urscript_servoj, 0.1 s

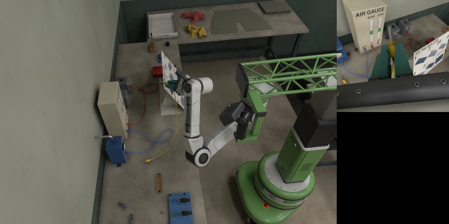R joints -37 76 28 127 -76 -95 128, 730 -133 1349, 65 -63 -43, -51 -78 37, 13. Torso joints 444. Base. Camera 771 878 2252, -1 -67 -74, -99 9 -6
servoj([-0.6424, 1.3279, 0.4854, 2.2093, -1.3312, -1.6564, 2.2395])
rq_move(220)
set_torso([0.444])
set_base([0.000, 0.000, 0.0000])

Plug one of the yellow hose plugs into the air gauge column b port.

servoj([-0.5674, 1.3480, 0.5937, 2.1670, -1.3127, -1.6988, 2.1965])
rq_move(255)
set_base([0.000, 0.000, -0.0001])
